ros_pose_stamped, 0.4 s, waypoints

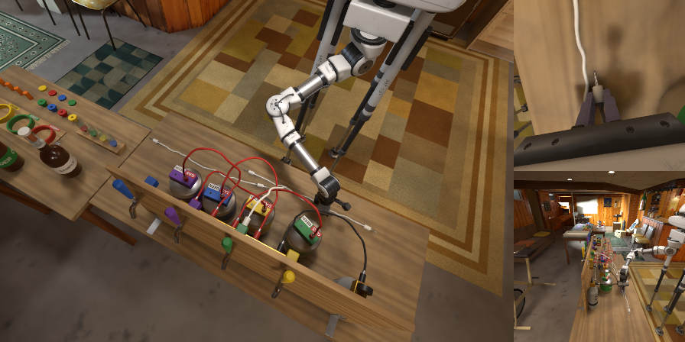R 693 148 26, -3 19 -98, 99 14 0, 16. Base. Camera 1187 5 1085, -44 -17 -88, -45 89 5
pose: {position: {x: 0.6932, y: 0.1479, z: 0.0261}, orientation: {x: -0.651, y: -0.752, z: -0.065, w: 0.075}}
gripper: {position: 0.0161}
base: {forward: 0.0000, left: 0.0000, turn_left: 0.000}

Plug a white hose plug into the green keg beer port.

pose: {position: {x: 0.6801, y: 0.1290, z: 0.1701}, orientation: {x: -0.503, y: -0.853, z: -0.121, w: -0.061}}
gripper: {position: 0.0000}
base: {forward: 0.0002, left: 0.0000, turn_left: 0.000}
